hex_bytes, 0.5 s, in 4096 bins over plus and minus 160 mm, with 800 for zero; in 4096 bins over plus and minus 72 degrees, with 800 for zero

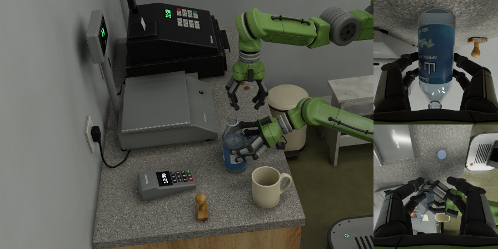R 87 849 1138, -9 99 -5, 99 10 4, 44, tips 19 -30 147, 18 30 147, -18 30 147, -18 -30 147. L 40 941 1044, -93 37 -9, 10 0 -100, 60, tips 19 38 146, 18 -38 146, -18 -37 146, -18 37 146. Camera 1031, -7 62 78, 99 11 0

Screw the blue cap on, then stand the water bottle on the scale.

9CE8A3B3D8467E1A24A5D8008008008008008008008008008008008008007FD800800800800A47800800800800800800800800800800800800
